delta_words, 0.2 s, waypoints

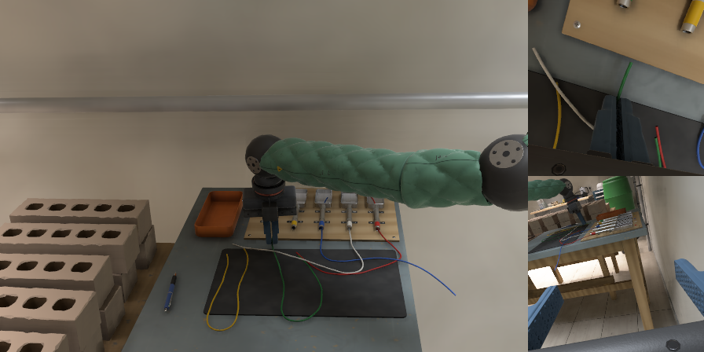R 844 613 1469, -100 7 2, 2 3 100, 110. L -15 689 1284, 1 98 18, 100 -1 0, 3. Camera 1544, -2 39 92, 100 5 0

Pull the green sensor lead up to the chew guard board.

R right 0 tipaway 0 L left 17 down 5 away 26 ccw 3 open 3
